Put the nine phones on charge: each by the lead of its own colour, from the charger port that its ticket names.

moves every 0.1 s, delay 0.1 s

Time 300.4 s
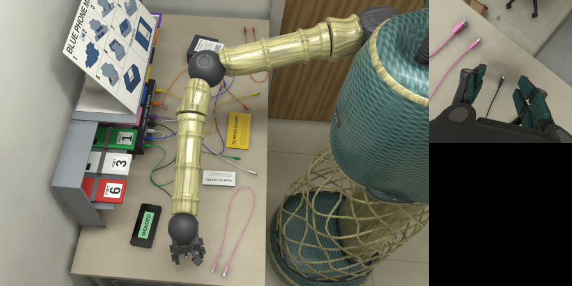C559 R479837345500600500403500474066e493743463

B500500527
hold
R499499504
hold
hold
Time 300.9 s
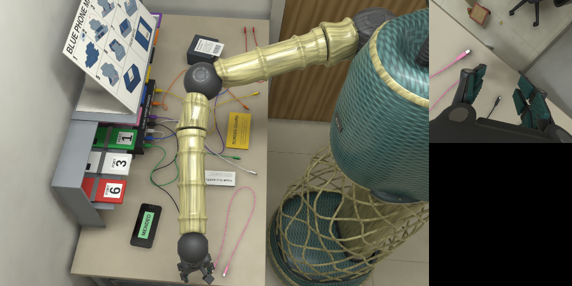C559 R484837335500600500405500468066e490743450

hold
hold
R500500500
hold
hold
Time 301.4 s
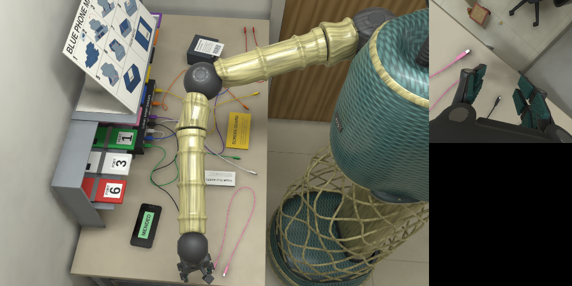C559 R484837335500600500405500468066e490743450

hold
R505499502500504500500
R512497505500509500500
R521495509500516500500e498499510
R530493512500523500500e497498515
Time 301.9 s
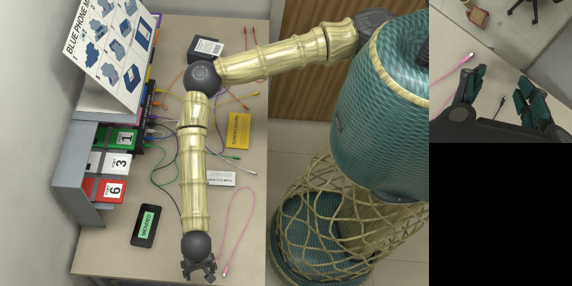C559 R488836337500600500403500477066e490742451

R538492514500529500500e497498514
R540492515500531500500e498500512
R536496513500528500500e499503510
R530503510501523499500e500506506
R520508506501515499500e501508502
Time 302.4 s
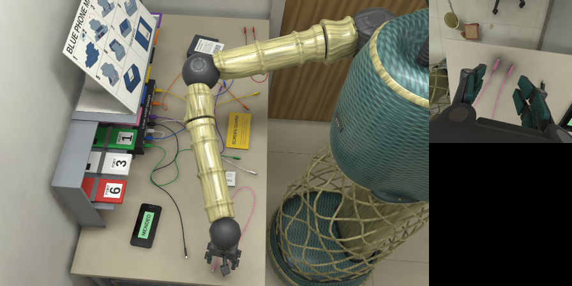C559 R507833344499600499404499529066e488742458

R511510503500508499500e501507501
R504508501e501506500
R501505500500501500500e501504499
Re501503499
hold
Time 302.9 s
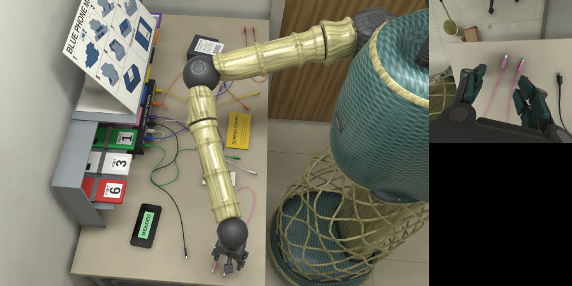C559 R511837345500600500408500540066e489745459

hold
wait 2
R501501500501500501460
R501502499502500503460
R503504498503499507460
R504506498504499509480
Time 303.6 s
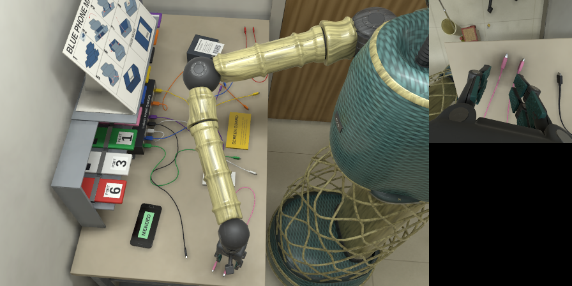C559 R511837345498600501408498540037e489745458

R505507497504500510500
R504507497505500511500e504495476
R504506498505500511500e504496478
R504506498504500510500
R503504498503500507500
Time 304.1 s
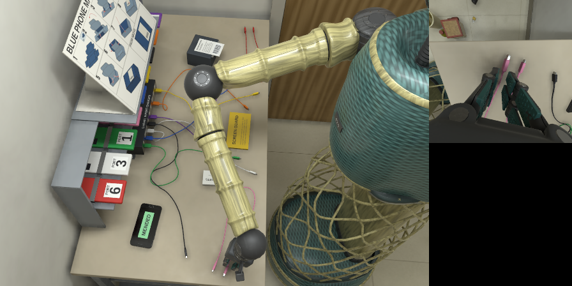C559 R513841344479597509410477538018e491742446

R502503499502500504500
R501502500501500502500
hold
hold
hold
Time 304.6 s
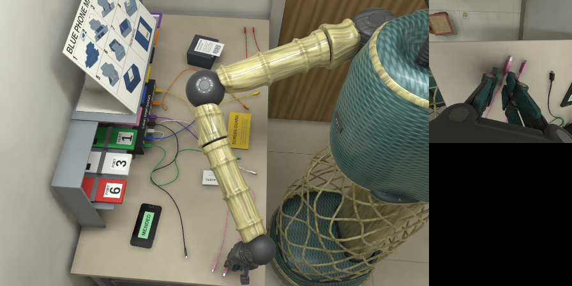C559 R514843343472595512412469537018e492741441

hold
R501501500
R501502500
R500502500
R500502500
R500502500
R500502499
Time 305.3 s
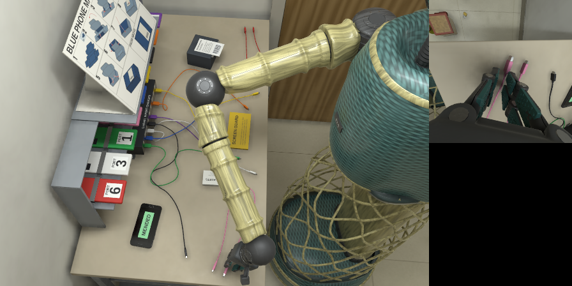C559 R514844344472595512412469537018e492741441

R500500500
hold
hold
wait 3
R500501499
R500501499500499501500
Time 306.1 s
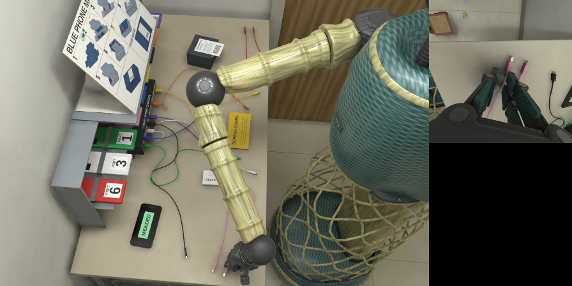C559 R514844344472595512412469537018e492741440

R498501500
R496501501500500500500
R495501502
R495501502
R496502502
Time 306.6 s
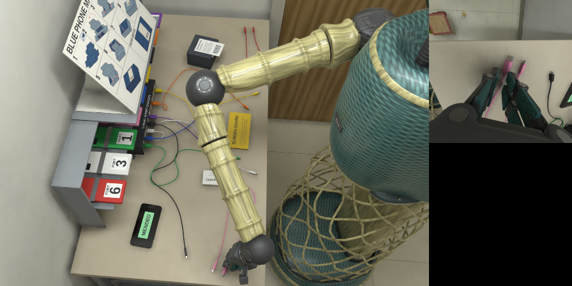C559 R513844344471595512412469537018e492741441

R497503501500500499500
R497503501499500497500
R498504501498500495497
R498503501498500496500
R499502501499500497500
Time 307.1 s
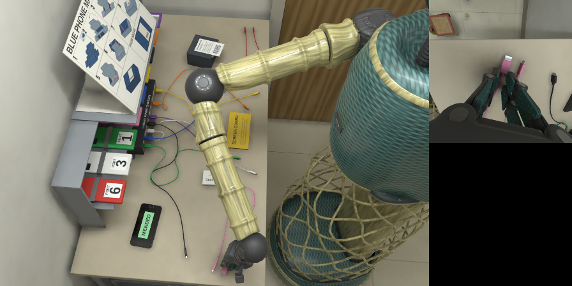C559 R511845345475596510411473537016e491742444

R499501500499500496500
R499500500498500495500
R498500501497500493500e498510516
R498499502495500489500
R498500502494500487500
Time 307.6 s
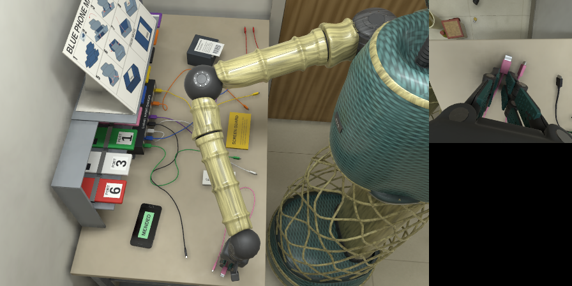C559 R511845345486599506409485538016e490744449

R497501501495500488500
R498503500497500493500
R500503500498500498500
R501503500
R501504500
